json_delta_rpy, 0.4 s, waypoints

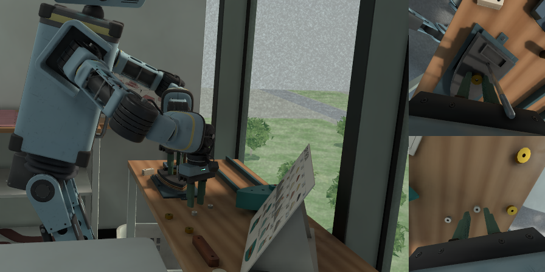R 373 -305 842, 0 0 -100, -78 -62 0, 31. L 332 -12 855, 0 0 -100, 85 53 0, 25. Base. Camera 160 -1873 1394, 14 97 -21, 99 -13 6

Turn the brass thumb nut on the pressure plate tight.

{"right": {"position": {"x": -0.1, "y": 0.1, "z": -0.1}}, "left": {"position": {"x": -0.1, "y": -0.1, "z": 0.0}, "rotation": {"roll": 0.0, "pitch": 0.0, "yaw": -27.9}, "grip": 0.18}, "base": {"forward": 0.1, "left": -0.1, "turn_left": 0.0}}
